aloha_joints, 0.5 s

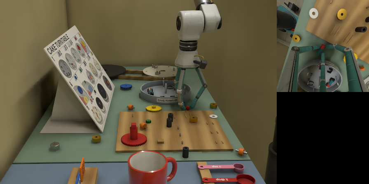R joints 102 1 -125 110 90 -54 99, 424 122 14, 0 0 -100, 99 12 0, 28, tips 0 -21 199, 17 10 199, -17 10 199. Torso joints 410. Base. Camera 442 1190 459, 13 -93 -35, -99 -14 -1
[1.780, 0.010, -2.180, 1.917, 1.564, -0.938, 1.728, 0.16, 0.000, -0.021, 0.199, 0.017, 0.010, 0.199, -0.017, 0.010, 0.199, 0.410, 0.000, 0.000, 0.000]

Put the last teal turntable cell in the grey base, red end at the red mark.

[1.777, 0.008, -2.181, 1.914, 1.561, -0.938, 1.729, 0.07, 0.000, -0.016, 0.199, 0.010, 0.006, 0.199, -0.010, 0.005, 0.199, 0.410, 0.000, 0.000, 0.000]
